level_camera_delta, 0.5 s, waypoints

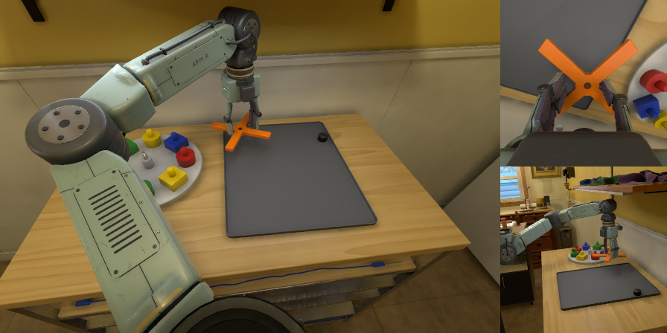R -22 375 533, 1 100 0, -89 1 -45, 61. Base. Head -7 45. Camera 1348, 0 71 70, 100 0 0

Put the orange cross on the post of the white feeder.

R303500446499457501491 B500500500
